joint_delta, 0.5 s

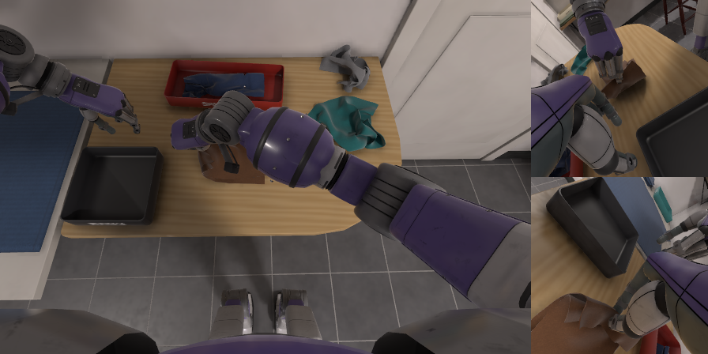R joints 46 4 -64 82 33 -52 -36, 413 162 93, 36 0 -93, 1 100 0, 0, tips 14 38 124, 16 54 126, 7 45 65, -10 42 58. L joints 58 57 -58 68 109 -73 -93, 433 329 137, 0 0 -100, -1 100 0, 26, tips 15 -18 125, 15 -75 125, 6 -43 74, -10 -40 66. Torso joints 517. Base. Head 0 66. Camera 89 0 640, 41 0 -91, 0 -100 0

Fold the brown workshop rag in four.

R495548507539536498481500t501508498i501493498m500500500r500500500 L500500500500500500500499t500500500i500500500m500500500r500500499 B500500500 E500499
